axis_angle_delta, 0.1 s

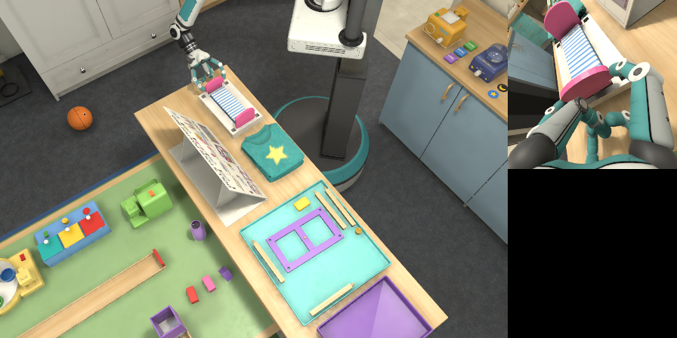R 482 227 61, -61 55 -57, 42 -39 -82, 39, tips 0 28 101, 51 -17 147, 16 22 108, -16 22 108, -52 -16 147. Base. Camera 32 1398 1518, 12 -47 -87, -98 -19 -3

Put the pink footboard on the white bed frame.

position: 0.0 0.0 0.0; rotation: -0.64 0.41 -0.65 0.8; thumb: 0.0 0.0 0.0; index: -1.4 0.1 -0.2; middle: 0.0 0.0 0.0; ring: 0.0 -0.1 0.1; little: 1.3 0.1 -0.1
base: 0.0 0.0 0.0
